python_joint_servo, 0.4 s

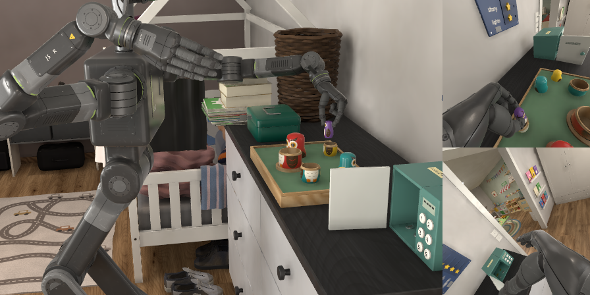R joints 87 129 -41 122 106 -58 93, 266 -480 491, 79 48 -38, 48 -87 -9, 96, tips 15 -12 123, 21 106 124, 4 106 125, -13 107 122, -28 104 102. L joints 75 41 -65 65 101 -63 -4, 600 207 148, -20 -38 -90, -89 46 0, 10, tips 15 -28 124, 15 -62 125, 7 -44 63, -10 -42 56, -22 -42 51. Torso joints 365. Camera 386 -1653 675, -7 95 -31, 100 7 -3
right.servo_j([1.521, 2.251, -0.717, 2.136, 1.855, -1.019, 1.624])
right.gripper.move(0.096)
right.move_thumb(0.015, -0.012, 0.123)
right.move_index(0.021, 0.106, 0.124)
right.move_middle(0.004, 0.106, 0.125)
right.move_ring(-0.013, 0.107, 0.122)
right.move_little(-0.028, 0.104, 0.102)
left.servo_j([1.303, 0.719, -1.143, 1.128, 1.767, -1.103, -0.073])
left.gripper.move(0.010)
left.move_thumb(0.015, -0.028, 0.124)
left.move_index(0.015, -0.062, 0.125)
left.move_middle(0.007, -0.044, 0.063)
left.move_ring(-0.010, -0.042, 0.056)
left.move_little(-0.022, -0.042, 0.051)
torso.move(0.365)

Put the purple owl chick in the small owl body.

right.servo_j([1.521, 2.250, -0.718, 2.136, 1.856, -1.019, 1.623])
left.servo_j([1.288, 0.675, -1.127, 1.041, 1.793, -1.124, -0.187])
left.gripper.move(0.000)
left.move_thumb(0.017, -0.042, 0.121)
left.move_index(0.018, -0.049, 0.122)
left.move_ring(-0.011, -0.042, 0.056)
left.move_little(-0.021, -0.041, 0.052)
